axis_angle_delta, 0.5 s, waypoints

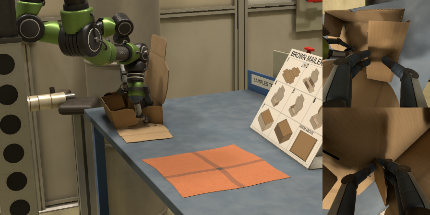R 365 9 25, 32 15 -94, 64 69 33, 0, tips 0 -7 144, 12 8 146, -12 7 146. L 348 182 110, -5 -38 -92, 11 92 -39, 24, tips 0 20 144, 12 -21 146, -12 -20 146. Base. Camera -243 -1759 536, 34 91 -25, 93 -36 -4

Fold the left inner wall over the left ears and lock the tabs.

right position: 0.0 0.0 0.0; rotation: 0.95 -0.32 0.00 0.2; thumb: 0.0 1.0 -0.3; index: 0.0 -1.6 -0.8; middle: 0.0 -1.8 -1.0
left position: 0.0 -0.1 -0.3; rotation: -0.99 0.12 0.01 5.5; gripper: 0.7; thumb: 0.0 -0.9 -0.1; index: 0.0 1.0 -0.2; middle: 0.0 0.9 -0.2
base: 0.0 0.0 0.0
